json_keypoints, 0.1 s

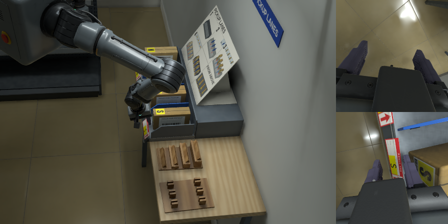R 306 -329 48, 30 1 -95, 71 -67 22, 44. L 537 315 154, 0 0 -100, 0 -100 0, 94. Base. Camera -671 -1137 1397, 58 40 -71, 62 -78 7
{"right": {"points": [270.2, -330.2, 162.0, 283.8, -308.1, 40.5, 329.0, -350.9, 54.6]}, "left": {"points": [537.1, 315.2, 273.9, 537.1, 258.3, 153.9, 537.1, 372.3, 153.9]}, "base": [0.0, 0.0, 0.000]}

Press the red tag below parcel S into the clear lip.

{"right": {"points": [274.2, -328.9, 163.2, 280.6, -301.4, 41.4, 330.9, -349.0, 53.6]}, "left": {"points": [536.8, 314.9, 273.7, 536.8, 257.9, 153.7, 536.8, 371.9, 153.7]}, "base": [-0.1, -0.1, 0.000]}
